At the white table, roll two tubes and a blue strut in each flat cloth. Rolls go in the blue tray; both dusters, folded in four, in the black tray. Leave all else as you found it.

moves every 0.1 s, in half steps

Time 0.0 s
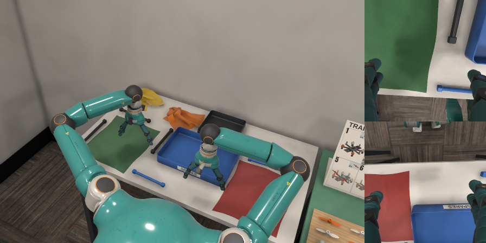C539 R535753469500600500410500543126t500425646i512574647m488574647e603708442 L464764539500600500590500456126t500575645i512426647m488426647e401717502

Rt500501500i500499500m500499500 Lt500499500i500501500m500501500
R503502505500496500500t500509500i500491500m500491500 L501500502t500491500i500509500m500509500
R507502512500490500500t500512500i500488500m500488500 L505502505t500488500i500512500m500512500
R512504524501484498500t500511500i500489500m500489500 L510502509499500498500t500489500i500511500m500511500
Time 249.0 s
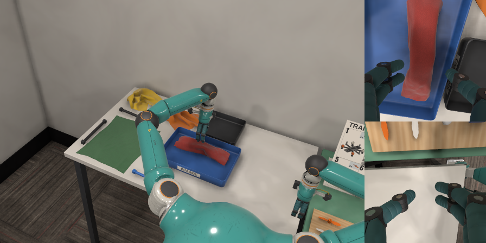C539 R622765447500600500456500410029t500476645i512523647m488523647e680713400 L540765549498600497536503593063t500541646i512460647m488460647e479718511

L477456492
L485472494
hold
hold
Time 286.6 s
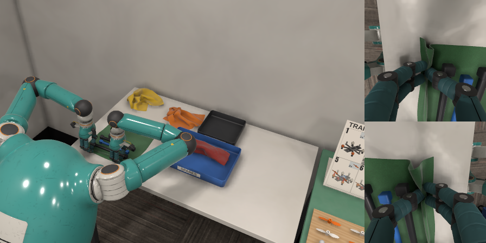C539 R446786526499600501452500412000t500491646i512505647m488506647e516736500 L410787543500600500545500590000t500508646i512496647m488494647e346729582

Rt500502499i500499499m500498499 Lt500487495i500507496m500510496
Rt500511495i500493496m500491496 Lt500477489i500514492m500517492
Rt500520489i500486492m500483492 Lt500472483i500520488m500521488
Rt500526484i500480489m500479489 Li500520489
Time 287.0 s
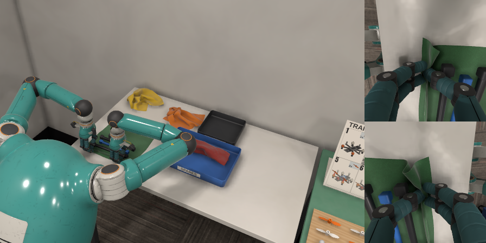C539 R446786526499600501452500412000t500492645i512504646m488503646e516736501 L411787543500600500544500590000t500505645i512495646m488494647e346729582

R501504498t500525485 L498504499t500474484
Ri500481490 Lm500521489
hold
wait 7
R502498499 L500498500
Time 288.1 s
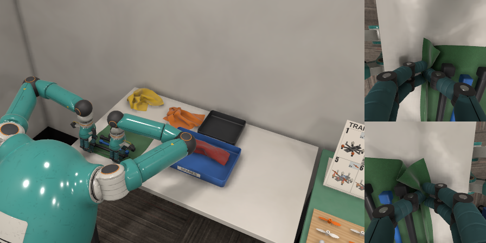C539 R446786526499600501452500412000t500493644i512504646m488502646e516736501 L411787543500600500544500590000t500505645i512495646m488494647e346729582

R502492501 L502494501
R501486502498500499500 L502488501
R501484504 L501484502
R502482507 L503482505
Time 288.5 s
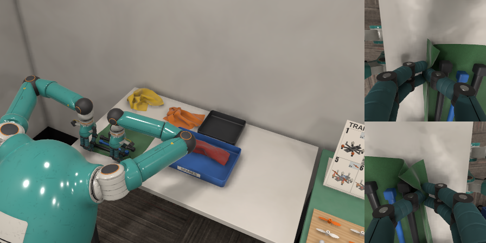C539 R446783527500600500452500412000t500493644i512504646m488502646e516735501 L411784543500600500545500590000t500505645i512495646m488494647e347728581

R504482509500498500500 L504482509
R505482512 L505482512
R506482514 L506484514
R508484515 L508484517
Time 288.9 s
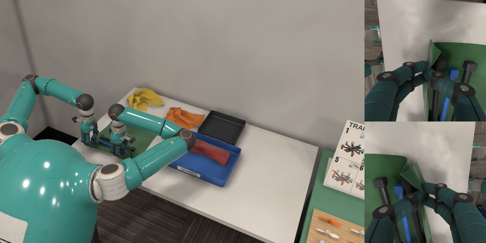C539 R447779530500600500453500412000t500493644i512504646m488502646e516733501 L413781546500600500544500590000t500505645i512495646m488494647e347726581

R510488517 L510486517
R511490520 L509490519
R511490520 L509492519
R511492520 L509494521
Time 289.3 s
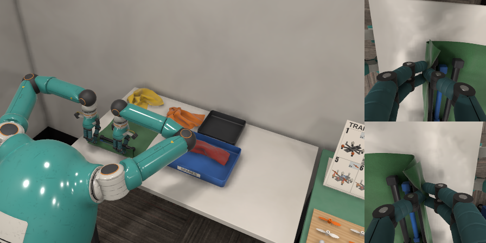C539 R449777534500600500453499412000t500493644i512504646m488502646e516731501 L415778550500600500544500590000t500505645i512495646m488494647e347725581

R511496520 L509494519
R509498521 L509496519
R509498519 L507498519
R510498517 L508498517
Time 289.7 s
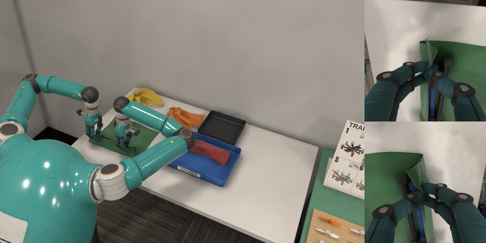C539 R451777538500600500453499412000t500493644i512504646m488502646e515731501 L416778554500600500545500590000t500505645i512495646m488494647e347725581

R508498515 L508498517
R506498514 L506500514
R505500512 L505500512
R504500507 L502500507
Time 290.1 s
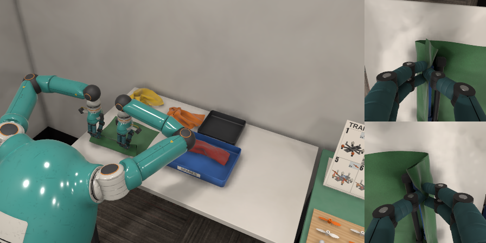C539 R453776541500600500453500412000t500493644i512504646m488502646e515731502 L418777557500600500544500590000t500505645i512495646m488494647e347725581

hold
hold
hold
hold
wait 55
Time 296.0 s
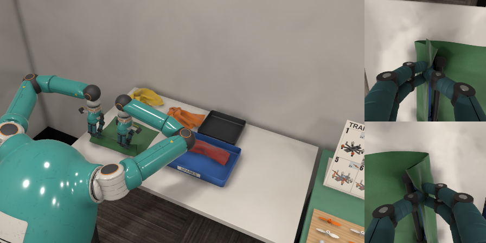C539 R453776541500600500453500412000t500493644i512504646m488502646e515731502 L418777557500600500544500590000t500505645i512495646m488494647e347725581

R503500505 L503500505
R504500509 L506500510
R506502514 L506500514
R508502517501500498500 L508502517
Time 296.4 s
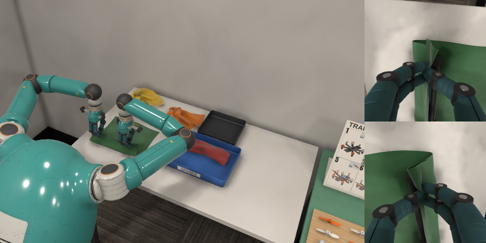C539 R454776543500600500453500412000t500493644i512504646m488502646e515732502 L419777559500600500544500590000t500505645i512495646m488494647e348726581

R507500519 L510502517501502498500
R507500519 L509500519
R509502519 L511500520
R511502520 L511500520
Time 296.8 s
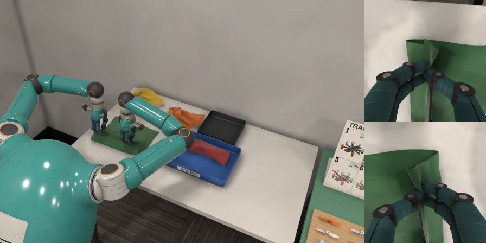C539 R456777547500600500453500412000t500493644i512504646m488502646e514732503 L421778563500600500545500589000t500505645i512495646m488494647e348726581

R510502522 L511502520
R510502522 L510502522
R510504522 L509504521
R509504519 L509504519
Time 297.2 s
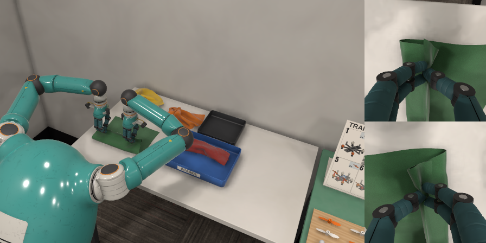C539 R458777552500600500453500412000t500493644i512504646m488502646e513732504 L424778568500600500545500589000t500505645i512495646m488494647e350727581

R508504517 L510504517
R508504517 L508502517
R506504514 L506502514
R505502512 L505504512
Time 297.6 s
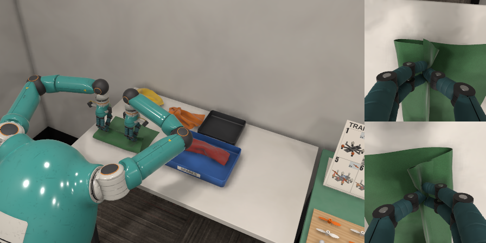C539 R459778555500600500453500412000t500493644i512504646m488502646e513733505 L425779571500600500545500589000t500505645i512495646m488494647e351727581

L504502507
R501500502
hold
hold
R500500500500502500500
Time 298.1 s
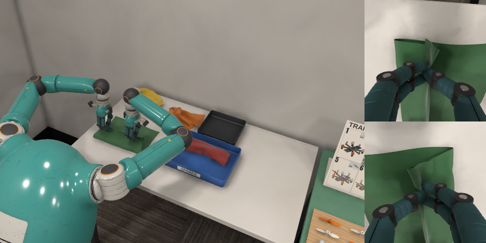C539 R460778556500600500453500412000t500493644i512504646m488502646e512733505 L426779572500600500545499589000t500505645i512495646m488494647e351728581

hold
hold
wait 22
R503502503498500501500 L501502504496500501500
R506504508493500502500 L504502507493500504500
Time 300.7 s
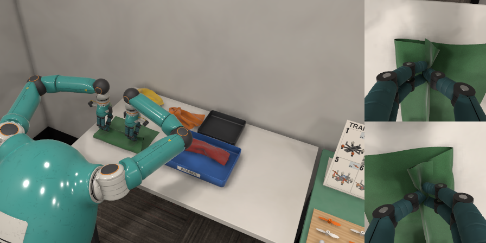C539 R460778556500600500452500412000t500493644i512504646m488502646e512733505 L426779572500600500545500589000t500505645i512495646m488494647e351728581

R505504512491500504500 L505504512490500506500
R506504514490500506500 L506504514490500506500
R506506514490500507500 L506506514488498505500
R508508515488500507500 L506508514488500505500
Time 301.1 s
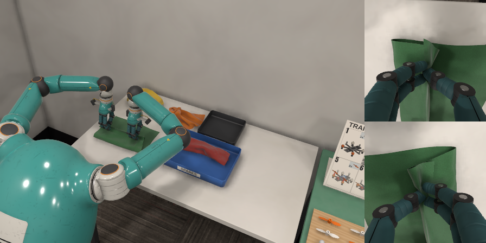C539 R461779558497600493452492412000t500493644i512504646m488502646e510734507 L427780574497600493545508589000t500505645i512495646m488494647e354729581

R508508515488500507500 L506510514486500506500
R508510515488500507500e488494511 L506508514486500506500
R506512514486500506500e486490513 L506510514488500507500
R506510514488500505500e483492516 L506510514488500507500
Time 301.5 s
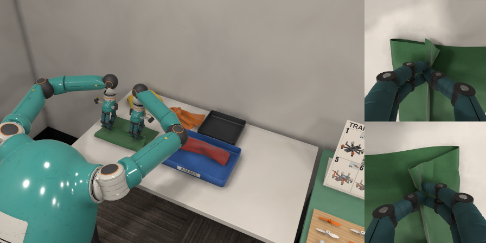C539 R463781561491598483453481414000t500493644i512504646m488502646e508734510 L428782577492598483544519588000t500505645i512495646m488494647e359731581

R505510512488500505500e484500514 L507512512488500505500
R506510510490500506500 L506510510490500506500
R506510508491500504500 L504510509491500504500
R505508505493500502500 L504508507493500504500
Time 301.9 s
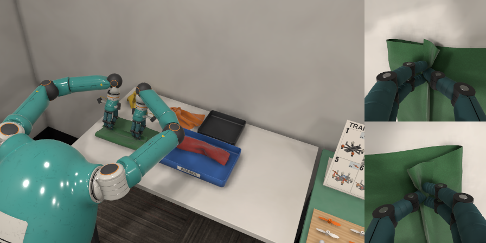C539 R464783564487596474454471416000t500493644i512504646m488502646e504734512 L429784579488596474543529585000t500505645i512495646m488494647e363733580

hold
R501502502499500502500
hold
R500500500500500500500
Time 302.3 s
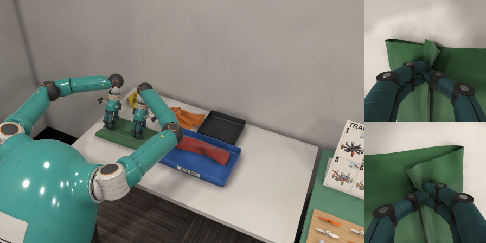C539 R464784564486595473455469416000t500493644i512504646m488502646e504735513 L430785580486595472543531585000t500505645i512495646m488494647e364733580

hold
R500500500
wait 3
R501502502t500522488i500483491m500484491 L501502502t500477486i500518491m500519490
R501504502t500513493i500491495m500492495 L501504504t500486492i500510495m500511494
R503504505t500496500i500507500m500508500 L503504505t500505499i500495499m500495499
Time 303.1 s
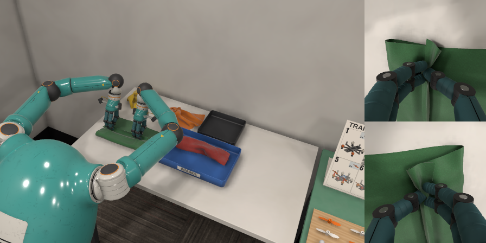C539 R464784565486595473455470416000t500493644i512504646m488503646e503735513 L430785580486595472543531585000t500506645i512495646m488494647e365733580

R503504505t500495501i500506501m500508501 L502502507t500505500i500496500m500497500
R502500507t500485501i500516501m500517501 L502500507t500514500i500487500m500488500
R502498507t500492501i500507501m500508501 L505498505t500507501i500493501m500494501
R502496507t500490500i500511500m500510500 L505496505t500511500i500488500m500489500
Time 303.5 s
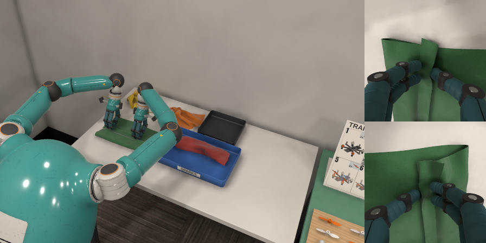C539 R465784566486595473455469416016t500483645i512515647m488516647e503735514 L431785582486595472543531585013t500516645i512486646m488486646e366733580

R503494505t500497500i500504500m500504500 L503494505t500504500i500496500m500496500
R503488505t500493500i500507500m500507500 L503490505t500508500i500492500m500492500
R503486505i500505500e495482503 L503486505m500494500e502484501
R503490505e497482503 L501490504e502484499
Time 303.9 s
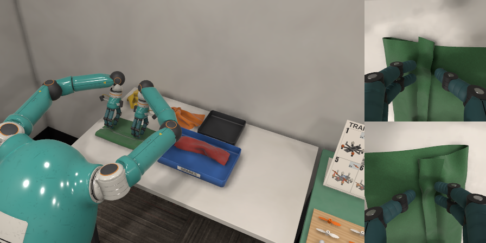C539 R465782567486595473455469416028t500477645i512522647m488522647e502733515 L431783583486595472543531585027t500523645i512479646m488479646e367732579

hold
hold
hold
R503494503502500499500e502504501 L503496505502500499500e501504502
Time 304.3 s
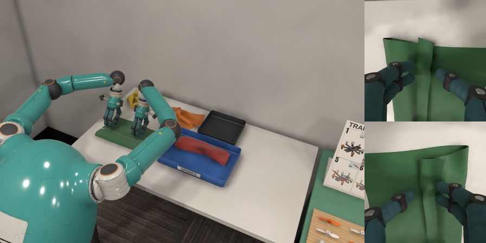C539 R466781568486595473455470416031t500475645i512523647m488524647e502732515 L431783583486595472543531585031t500525645i512477646m488476646e367731579

R506490508505500495500 L506490510505498497500
R507486512508502494500 L507486512509498496500
R508484517510502494500 L508482517512500493500
R510492517512500495500 L509492519512500493500
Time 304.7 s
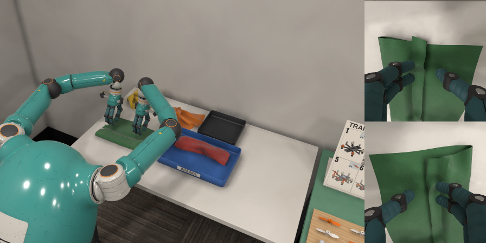C539 R467779571490597479453477415031t500475645i512524647m488524647e502731515 L433780586490597479543523587031t500525645i512477646m488476646e366730579

R511496520512500493500 L510496522512500493500
R510500522512500493500 L510500522514500494500
R510502524514500494500 L510500524514498494500
R510504524514500494500 L510502524512498495500
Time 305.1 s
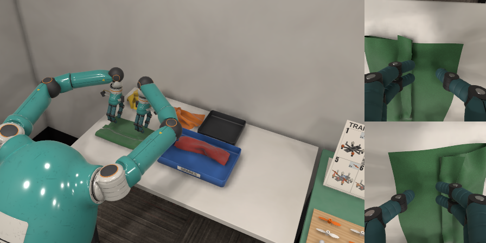C539 R470779576495599489452488413031t500475645i512524647m488524647e502730514 L435780592495599489543513589031t500525645i512477646m488476646e366728579

R512504522512500493500 L512506524512500495500
R511508520512500495500 L511508520512500495500
R509510519512500495500 L509510519512500495500
R510510517510500494500 L507510519510500494500
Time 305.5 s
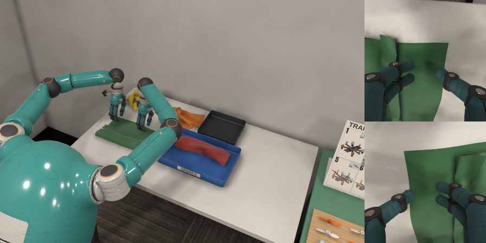C539 R472780580499600497452497412031t500475645i512524647m488524647e503730514 L438782596498600497544504590031t500525645i512477646m488476646e366728579

R506510514507500496500 L508510515507500496500
R504508509 L504506509505500497500
hold
L500500500
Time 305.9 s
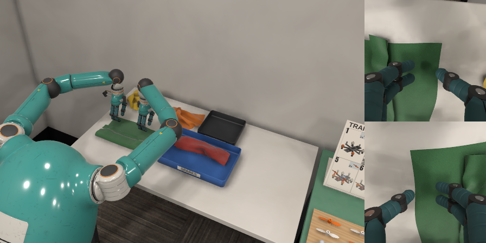C539 R473782582500600500452500412031t500475645i512524647m488524647e502731514 L438783598500600500544500590031t500525645i512477646m488476646e366729580

hold
hold
R501504498 L501504498
R499508496 L499508498
R500510494 L497512495
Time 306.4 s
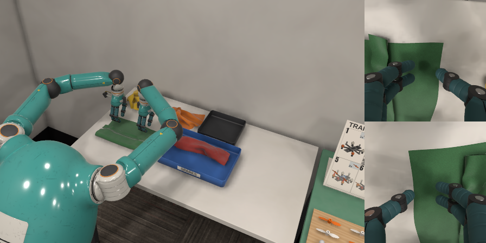C539 R473783581500600499452500412031t500475645i512524647m488524647e503732514 L438784597500600500544500590031t500525645i512477646m488476646e365729580

R500512494 L497514497
R500512494 L497514497
R500510494 L499512498
R499506496502500501500
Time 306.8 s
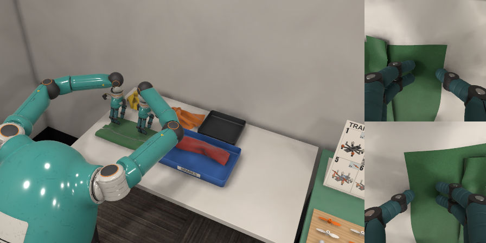C539 R473785580500600500452500412031t500475645i512524647m488524647e504733513 L438787597500600500544500590031t500525645i512477646m488476646e364731580

L501502498
hold
hold
hold
R500504500 L500504500
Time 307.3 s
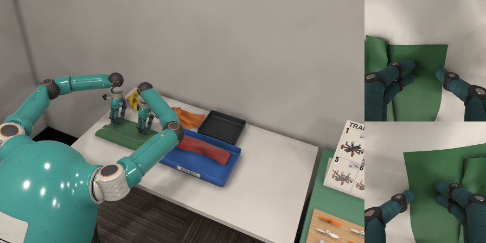C539 R472785580500600500452500412031t500475645i512524647m488524647e505733512 L438787596500600500544500590031t500525645i512477646m488476646e364731580

R500508500 L500508500
R500512500 L500510500
R500512500 L500510500
L500512500
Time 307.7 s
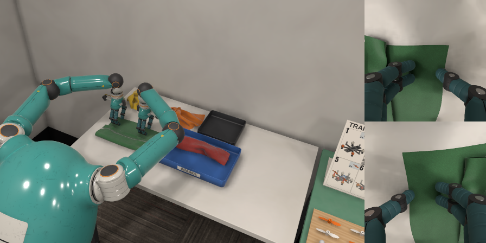C539 R472786580500600501452500412031t500475645i512523646m488523646e505734512 L438788596501600500544500590031t500525645i512477646m488477646e364731580

R499510502 L501510502
R499508502t500501500i500501501m500501501 L501508502499500502500i500499501
L500508500
Lm500500501
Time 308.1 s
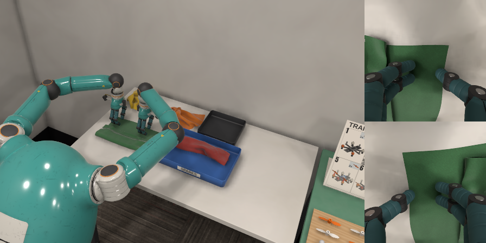C539 R472786580500600500452500412030t500476645i512523646m488523646e505734513 L438788596500600500544500590030t500524645i512477646m488477646e365731580

hold
R500506500m500501501 L499506502t500500501i500499501
Lm500499501
Ri500502501
Rm500502501 Li500499501
Lt500501500
hold
Rt500503501i500497501m500497501 L500508500t500495500i500504500m500505500
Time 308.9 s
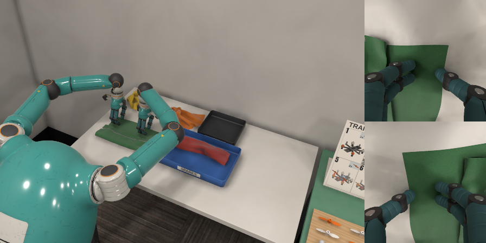C539 R472786580500600500452500412030t500476645i512523646m488523646e505734513 L438787597500600500544500590030t500524646i512477647m488477647e365731580

Rt500504500i500496500m500496500 L499508498i500505500m500506500
R499508498t500505500i500495500m500495500 L499506498t500495500i500506500
R499508498t500505500i500495500m500495500 L497506497t500494500i500505500m500506500
R499506496t500505500i500495500m500495500 L497506497t500495500i500505500m500506500
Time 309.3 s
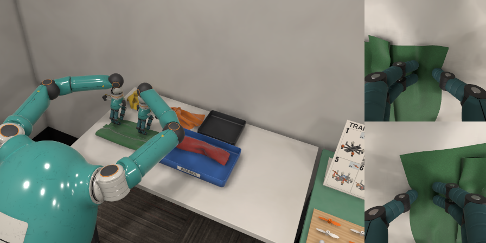C539 R472786579500600500452500412021t500481645i512518646m488518646e505734512 L438787596500600500544500590019t500518646i512483647m488482647e364731580

R499506496t500505500i500496500m500496500 L497508497t500495500i500505500m500506500
R499508496t500505500i500495500m500496500 L497508495t500495500i500505500m500506500
R497508495t500505500i500496500m500496500 L497506495t500495500i500505500m500505500
R497506495t500505500i500496500m500496500 L497506497t500495500i500505500m500505500
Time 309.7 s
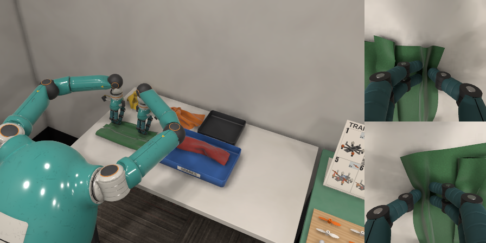C539 R471786578500600501452501412010t500486645i512513646m488513646e506734512 L437787595500600500544500590006t500512645i512489647m488489647e363731580

R497508495t500505500i500496500m500496500 L497506497t500495500i500505500m500505500
R497508495t500505500i500496500m500496500 L497506495t500495500i500505500m500505500
R497506495t500505500i500496500m500496500 L497508495t500496500i500505500m500505500
R499508496t500505500i500496500m500496500 L497506497t500496500i500505500m500505500
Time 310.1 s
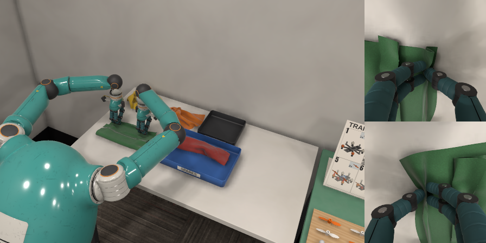C539 R471786577500600501452501412000t500491645i512508646m488508646e506734511 L437787594500600500544500590000t500507646i512494647m488494647e363731580

R499508496t500505500i500496500m500496500 Lt500499500i500505500m500506500
Rt500505500i500496500m500496500 L498508499t500498499i500501499m500502499
R501508498t500506500i500495500m500495500 L498508499t500488494i500509495m500509495
Rt500502499i500494500m500494500 Lt500478488i500516492m500516491
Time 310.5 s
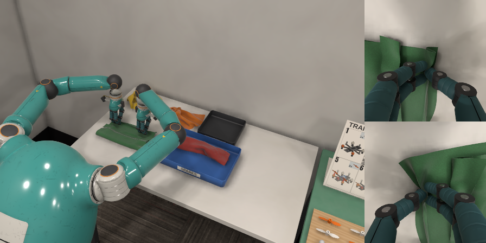C539 R471785577500600501452501412000t500493647i512507647m488507647e506734511 L437787593500600500544500590000t500507646i512496647m488495647e363731580

Ri500493499m500493499 Lt500472483i500521489m500522488
Rt500513494i500491496m500491496
R502508501t500524488i500485492m500485492
Rt500531481i500479487m500479487 Lt500474484
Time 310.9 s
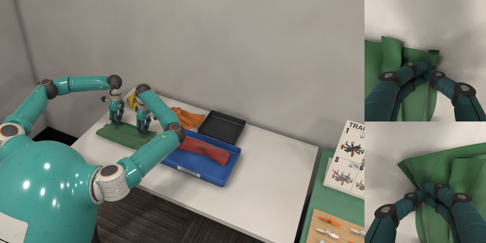C539 R471785577500600501452501412000t500493647i512504647m488505647e506734511 L437787593500600500544500590000t500506645i512498646m488496647e363731580

Rt500530482i500479488m500479488
hold
hold
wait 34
R501500498 L498498499
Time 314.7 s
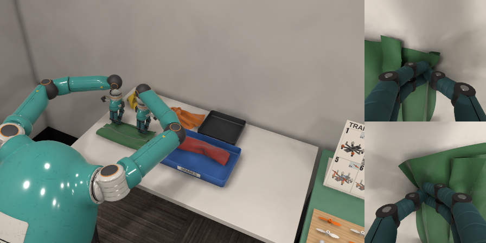C539 R470785577500600501452501412000t500494646i512503647m488505647e506734511 L437787593500600500544500590000t500505645i512498646m488496647e363731580

R498494499 L501492498
R498486499498500499500 L501484498
R498480499496500499500 L501480496
R497478497 L500478494
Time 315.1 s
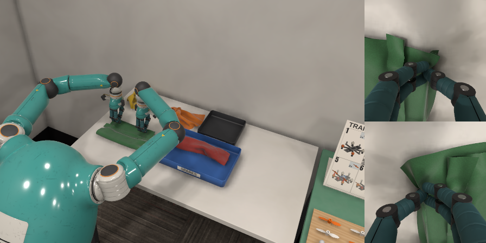C539 R470783577500600499452499412000t500495646i512503647m488505647e505732512 L437785593500600500544500590000t500505645i512498646m488496646e363730580

R496478493 L496478491
R495478488 L493478488
R492476485 L494476486
R490478483 L492476483
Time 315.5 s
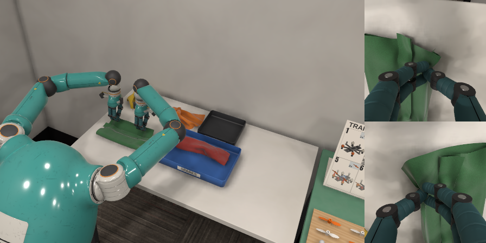C539 R468777574500600499452499412000t500495646i512503647m488505647e506730511 L436779590500600500544500590000t500505645i512498646m488496646e362727580

R491480481 L491478481
R490480478 L488482478
R488482476 L488482476
R487486473 L489484474
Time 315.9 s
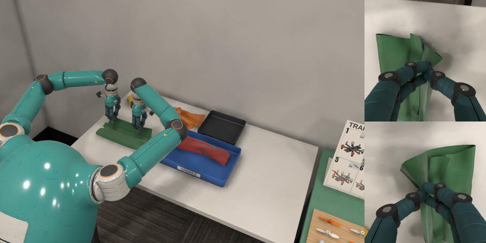C539 R466773569501600499452499412000t500495646i512503647m488505647e508728510 L433775585500600500544500590000t500505645i512498646m488496646e359725580

R487490471 L487488471
R487494471499500502500 L485496471
R485498471 L485498471
R485500471 L485500471
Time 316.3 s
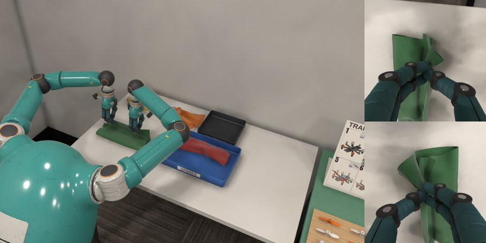C539 R463772563500600499452499412000t500495646i512503647m488505647e510728507 L430774579500600500544500590000t500505645i512498646m488496646e356724581

R485500471e509492490 L486500469
R487500473 L487502471
R487500473 L487502473
R487502473 L487502473
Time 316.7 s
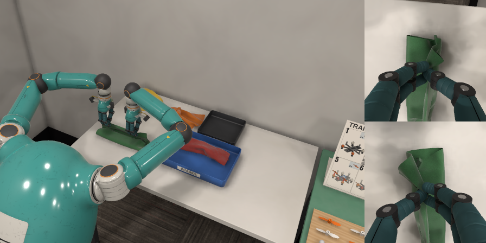C539 R460772557500600499452499412000t500495646i512503647m488505647e512727505 L427774573500600500544500590000t500505645i512498646m488496646e353724581

R488504476 L489504474
R488506478 L490506476
R490508478 L490508478
R491508481 L491510481
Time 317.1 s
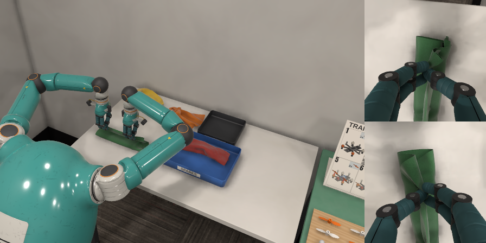C539 R458774552500600499452499412000t500495646i512503647m488505647e513728504 L425775568500600500544500590000t500505645i512498646m488496646e351725581

R490508483 L490510483
R492508485 L492508485
R494508486 L494506486
hold
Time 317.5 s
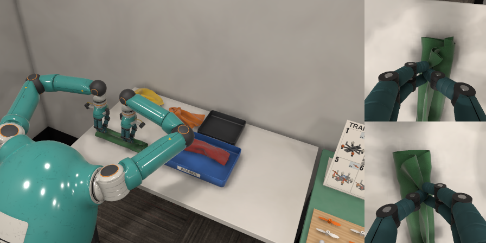C539 R456775549500600499452499412000t500495646i512503647m488505647e514728503 L423777564500600500544500590000t500505645i512498646m488496646e350725581

L499502498
hold
hold
R497502495502500499500 L498502493502500501500
R495502488 L495504488504500499500
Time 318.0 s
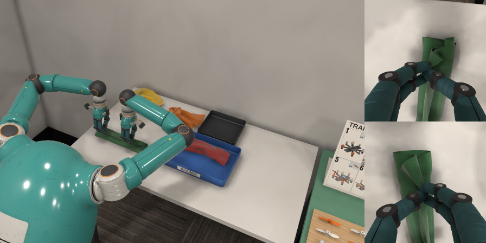C539 R456776548500600499452500412000t500495646i512503647m488505647e514729503 L423777564500600500544500590000t500505645i512498646m488496646e350726581

R492504485504500499500 L494504484
R490504483504500499500 L492504483505500497500
R489506480505500497500 L491506481505500497500
R489506480505500497500 L490508478505500497500
